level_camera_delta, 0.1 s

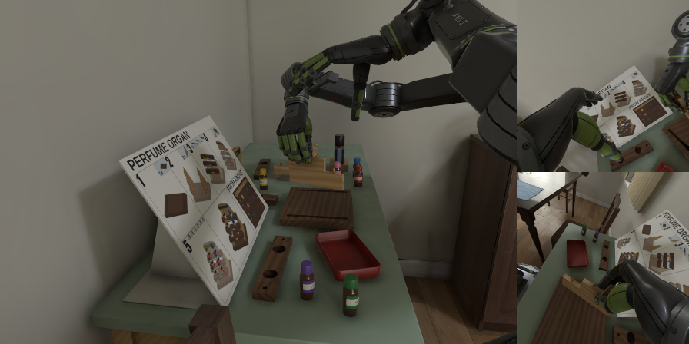R 115 246 844, 25 96 -8, -44 4 -90, 6, tips 15 36 125, 21 58 125, 4 56 125, -12 53 122, -28 53 109. L 120 82 642, -37 91 20, 87 41 -26, 96, tips 15 12 123, 21 -106 124, 4 -106 125, -13 -107 122, -28 -104 102. Base. Camera 1185, -1 31 95, 100 4 0

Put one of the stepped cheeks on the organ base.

R499508477493480498494t499511497i500494498m500497499r500497499l500500500 L500500500t500500500
